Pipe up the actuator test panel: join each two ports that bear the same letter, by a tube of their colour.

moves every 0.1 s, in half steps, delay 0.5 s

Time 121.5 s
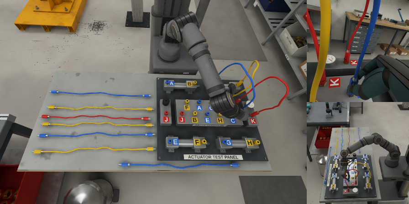C563 R602642312529586543582500443002t514529604i514549606m506538553e537587376

hold
R498514500
R498516500t501521491i503479490
R498510500t500507498i501492498
R498500500t500499500i500501500
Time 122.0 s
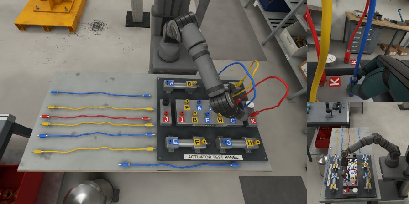C563 R602643313530586543582500443002t515529604i514549606m506538553e537587376

R498492498t500499500i500501500
R496484496498500502500t500498500i500501500
R492476490t500498500i500501500
R490472488496500502500t499495499i499505499m500500501
R494474492t499496500i499505499m500499505
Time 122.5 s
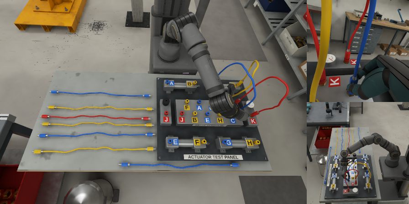C563 R602643313529586543582500443003t516529604i514550606m506538553e537587376

R498480500t498498500i499503499m500500505
R502488504m500500505
Rm499500505
Rm499500502
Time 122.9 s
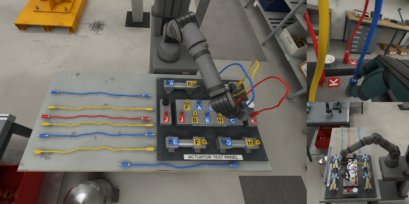C563 R602640312529586542582501443007t515526604i514552606m506538553e537587376

Rt499500500m500500502
hold
hold
R500498504m500500501
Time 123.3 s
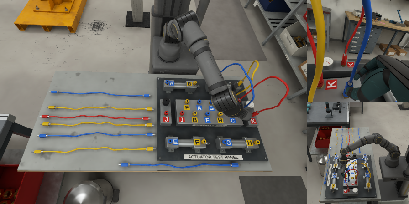C563 R601637311528587541582500443011t514523604i513556605m506537559e537586377

R502496506t500502500i500499500
Rt500504500i500496500
Rt500504500
Rt500504500i500496500m500500501
Rt500504500i500496500
Rt500504500i500496500
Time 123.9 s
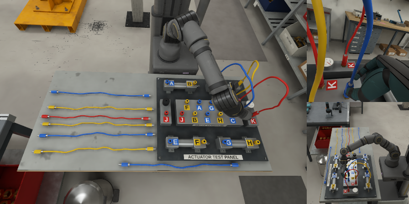C563 R602637312528587541582500443011t513523604i513556605m506537562e537586377

Rt500504500i501496500
Rt500504500i501496500
Rt500499500i501495500
Rt500508497i501491497m500500499
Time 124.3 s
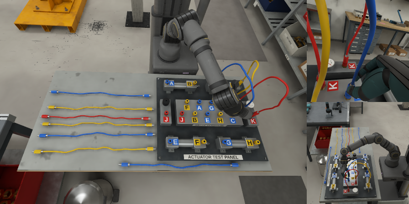C563 R602637312528587541582500443004t513527604i513552605m506537562e537586377

Rt502518493i503482492m500500497
Rt502526489i504477488
Rt503525489m500500497
R498504500m500500497
